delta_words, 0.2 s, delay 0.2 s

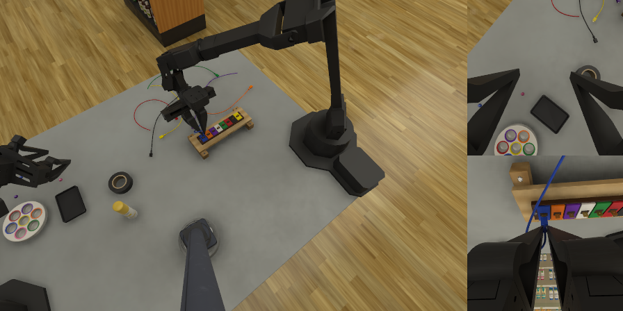R -90 572 362, 33 83 -45, 80 1 60, 5. L -439 519 249, 19 83 53, 93 2 -37, 66. Camera 647, 0 90 44, 100 0 0

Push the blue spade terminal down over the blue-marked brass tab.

R left 1 down 6 tipaway 1 close 1 L right 0
